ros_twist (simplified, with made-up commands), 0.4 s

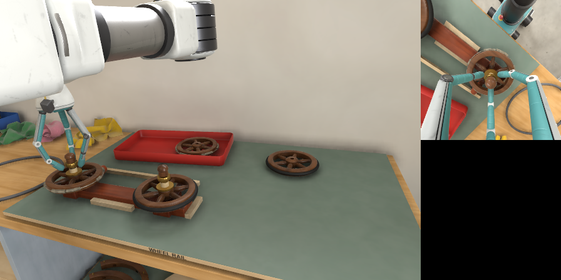R 409 90 104, 0 0 -100, -15 99 0, 38, tips 0 -25 199, 22 13 199, -22 13 200. Base. Camera -73 -492 415, 86 34 -38, 35 -94 -6

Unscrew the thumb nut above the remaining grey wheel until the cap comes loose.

twist: {linear: {x: -0.001, y: 0.000, z: -0.001}, angular: {x: 0.00, y: 0.00, z: 0.15}}
gripper: {position: 0.025}
thumb: {thumb_x: 0.000, thumb_y: 0.013, thumb_z: 0.000}
index: {index_x: -0.014, index_y: -0.009, index_z: 0.000}
middle: {middle_x: 0.013, middle_y: -0.005, middle_z: 0.000}
cmd_vel: {linear: {x: 0.000, y: 0.000}, angular: {z: 0.000}}
